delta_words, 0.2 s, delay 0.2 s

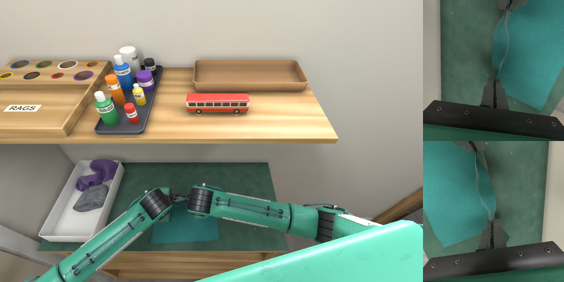R -37 755 350, -3 92 40, -5 -40 91, 3. L -167 755 340, -3 91 41, 5 41 -91, 3. Base. Camera 1690, 0 75 66, 100 0 0

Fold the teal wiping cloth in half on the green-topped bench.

R right 1 down 47 near 80 tipaway 14 cw 1 tipleft 1 open 3 L down 48 near 81 tipaway 14 cw 1 tipleft 1 open 2
